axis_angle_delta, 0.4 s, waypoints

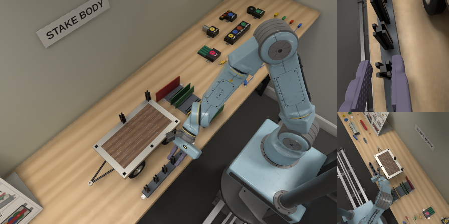R 354 378 911, 0 83 -56, 100 -1 -1, 26. Base. Camera 146 596 1740, 36 -37 -86, -74 -67 -2

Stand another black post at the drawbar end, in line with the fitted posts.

position: -0.1 0.1 -1.0; rotation: 0.00 -0.02 1.00 0.5; gripper: 0.0
base: 0.0 0.0 0.0
